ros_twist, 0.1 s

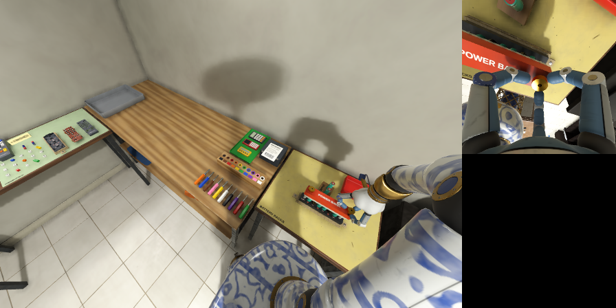R 450 -56 890, 0 0 -100, -12 -99 0, 31, tips 0 -24 132, 20 11 132, -20 12 132. Base. Camera 2 196 1504, 51 38 -77, 59 -81 0

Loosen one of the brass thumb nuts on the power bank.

twist: {linear: {x: 0.002, y: -0.001, z: 0.003}, angular: {x: 0.05, y: -0.03, z: -2.12}}
gripper: {position: 0.031}
thumb: {thumb_x: 0.000, thumb_y: 0.000, thumb_z: 0.000}
index: {index_x: 0.000, index_y: 0.000, index_z: 0.000}
middle: {middle_x: 0.000, middle_y: 0.000, middle_z: 0.000}
cmd_vel: {linear: {x: 0.000, y: 0.000}, angular: {z: 0.00}}
